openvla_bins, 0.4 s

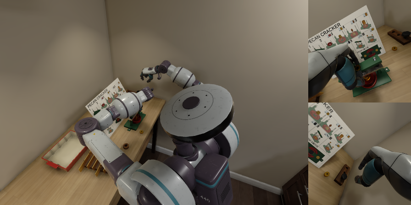R -77 -203 1486, -22 50 84, -91 -42 2, 14, tips 21 34 153, 23 82 154, 9 54 93. L -152 57 1323, -1 70 71, 94 25 -24, 13, tips 24 -35 133, 26 -82 135, 9 -56 78. Base. Camera 1011, 6 -78 -63

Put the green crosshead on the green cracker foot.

128 128 128 128 128 128 30 128 128 128 128 128 128 128 128 128 128 130 130 128 128 128 0 128 128 128 128 127 128 128 128 128 128 128 128
